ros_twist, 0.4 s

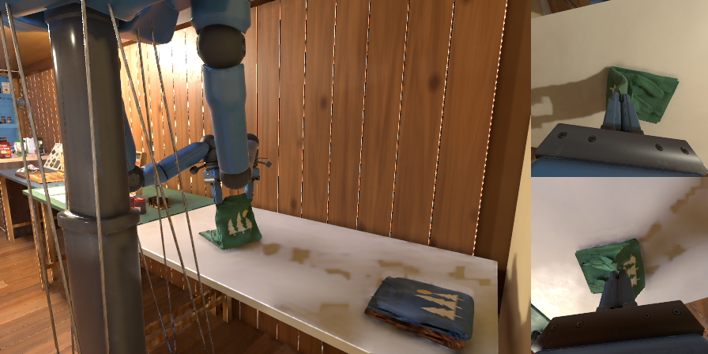R 515 -51 187, 2 4 -100, -49 -87 -5, 4. L 394 21 186, -4 -17 -98, 48 86 -17, 6. Base. Camera -557 -627 482, 89 41 -17, 42 -91 0

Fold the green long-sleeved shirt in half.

right_twist: {linear: {x: 0.004, y: 0.007, z: -0.011}, angular: {x: 0.00, y: 0.00, z: 0.00}}
right_gripper: {position: 0.002}
left_twist: {linear: {x: 0.004, y: 0.008, z: -0.009}, angular: {x: -0.09, y: 0.03, z: 0.00}}
left_gripper: {position: 0.007}
cmd_vel: {linear: {x: 0.000, y: 0.000}, angular: {z: 0.000}}
